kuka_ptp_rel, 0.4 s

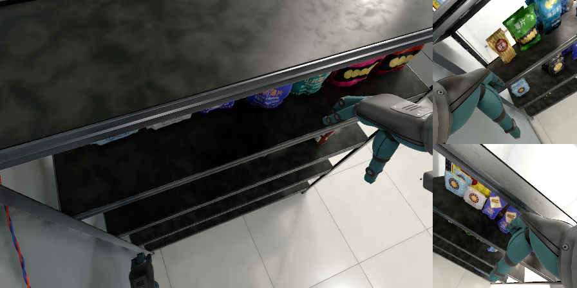R joints 111 30 -78 106 -103 97 -107, 500 -42 1482, 0 0 -100, 100 0 0, 96, tips 15 -12 123, 21 106 124, 4 106 125, -13 107 122. L joints -11 13 17 107 24 -64 -14, 456 396 984, 0 0 -100, -100 0 0, 96, tips 15 12 123, 21 -106 124, 4 -106 125, -13 -107 122. Torso joints 587. Base. Camera 409 257 1861, 40 -21 -89, -36 -93 5

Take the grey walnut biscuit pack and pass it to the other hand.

R: PTP_REL {A1 -1.07, A2 1.21, A3 0.37, A4 1.39, A5 -0.47, A6 -1.57, A7 1.19}
R: GRIP(79.5)
R: SET_thumb({thumb_x 0.0, thumb_y 12.0, thumb_z 1.0})
R: SET_index({index_x 0.0, index_y -13.4, index_z 1.1})
R: SET_middle({middle_x 0.0, middle_y -12.0, middle_z 0.0})
R: SET_ring({ring_x 0.0, ring_y -12.0, ring_z 0.0})
L: PTP_REL {A1 -0.09, A2 -0.47, A3 -0.41, A4 1.80, A5 -0.10, A6 0.03, A7 0.31}
L: GRIP(79.9)
L: SET_thumb({thumb_x 0.0, thumb_y -11.0, thumb_z 1.0})
L: SET_index({index_x 0.0, index_y 13.4, index_z 1.1})
L: SET_middle({middle_x 0.0, middle_y 12.0, middle_z 0.0})
L: SET_ring({ring_x 0.0, ring_y 12.0, ring_z 0.0})
